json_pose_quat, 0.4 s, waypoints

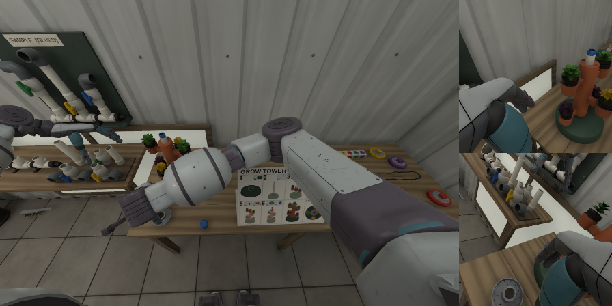R 394 299 169, 0 -1 -100, 87 49 0, 108, tips 22 -7 153, 30 122 155, 6 122 155. L 614 540 283, -21 -37 -90, -87 50 0, 119, tips 22 14 152, 30 -130 154, 6 -130 154. Base. Camera 133 -3 786, 66 -2 -75, -4 -100 0
{"right": {"position": [0.394, 0.299, 0.169], "rotation": [0.003, 0.504, 0.864, -0.003], "gripper": 0.108, "thumb": [0.022, -0.007, 0.153], "index": [0.030, 0.122, 0.155], "middle": [0.006, 0.122, 0.155]}, "left": {"position": [0.614, 0.540, 0.283], "rotation": [0.190, 0.487, -0.845, 0.112], "gripper": 0.119, "thumb": [0.022, 0.014, 0.152], "index": [0.030, -0.130, 0.154], "middle": [0.006, -0.130, 0.154]}, "base": [0.000, 0.000, 0.000]}

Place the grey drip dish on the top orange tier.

{"right": {"position": [0.397, 0.304, 0.076], "rotation": [0.001, 0.504, 0.864, 0.002], "gripper": 0.109, "thumb": [0.022, -0.006, 0.154], "middle": [0.006, 0.123, 0.155]}, "left": {"position": [0.613, 0.540, 0.282], "rotation": [0.191, 0.487, -0.845, 0.112]}}
